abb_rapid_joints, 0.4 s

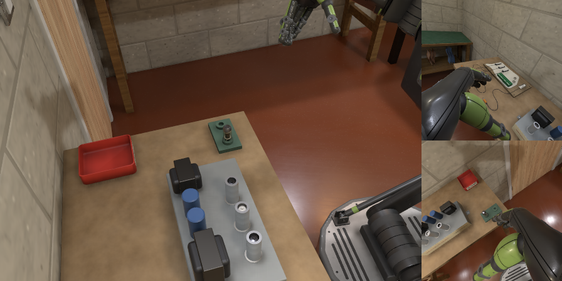R joints 108 38 -57 118 -90 103 -38, 397 -75 279, 20 72 -67, 71 -58 -41, 96, tips 15 -12 123, 21 106 124, 4 106 125, -13 107 122, -28 104 102. L joints 152 73 -97 136 75 -115 138, 357 341 317, 77 -9 -63, -18 -98 -8, 96, tips 15 12 123, 21 -106 124, 4 -106 125, -13 -107 122, -28 -104 102. Torso joints 305. Base. Camera 679 616 686, -6 -71 -70, -99 15 -6
T_ROB_R: MoveAbsJ [107.7,38.4,-57.1,118.4,-90.2,102.9,-37.8], vmax, fine, tool0;
T_ROB_R: g_MoveTo 96.0;
T_ROB_R: Set_thumb [14.9,-11.9,123.1];
T_ROB_R: Set_index [21.1,105.6,124.2];
T_ROB_R: Set_middle [3.9,106.2,125.3];
T_ROB_R: Set_ring [-12.6,106.7,121.6];
T_ROB_R: Set_little [-28.2,104.4,102.2];
T_ROB_L: MoveAbsJ [152.2,73.5,-96.8,136.4,74.6,-115.2,138.4], vmax, fine, tool0;
T_ROB_L: g_MoveTo 96.0;
T_ROB_L: Set_thumb [15.0,12.0,123.1];
T_ROB_L: Set_index [21.1,-105.6,124.2];
T_ROB_L: Set_middle [4.0,-106.2,125.3];
T_ROB_L: Set_ring [-12.6,-106.9,121.5];
T_ROB_L: Set_little [-28.2,-104.3,102.2];
Set_torso [305.0];
Set_base [0.0,0.0,0.0];

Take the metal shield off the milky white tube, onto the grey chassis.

T_ROB_R: MoveAbsJ [107.8,38.7,-56.9,118.7,-89.9,102.9,-37.8], vmax, fine, tool0;
T_ROB_L: MoveAbsJ [152.4,73.3,-96.6,136.5,75.0,-115.4,138.7], vmax, fine, tool0;
Set_base [52.0,74.3,6.2];
